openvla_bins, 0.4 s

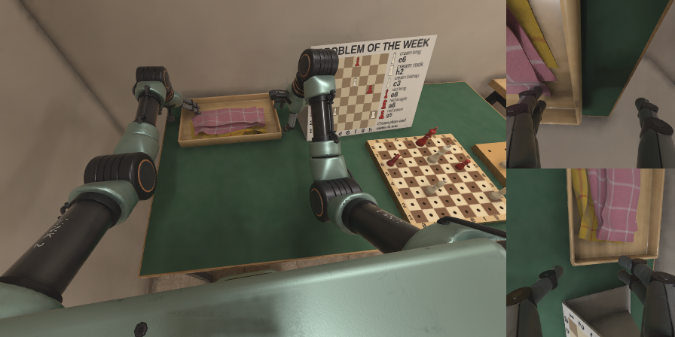R 98 -175 694, -23 28 93, -14 -96 26, 80, tips 0 -49 146, 12 48 147, -12 48 146. L -295 -227 801, -7 9 99, -99 10 -8, 126, tips 0 75 146, 12 -76 145, -12 -74 146. Base. Head -9 57. Camera 579, 0 -54 -84

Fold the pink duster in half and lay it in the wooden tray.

128 128 128 128 128 128 162 128 128 128 128 128 128 128 128 128 121 132 126 128 128 128 255 128 128 128 128 130 129 128 128 128 128 128 128 128 128
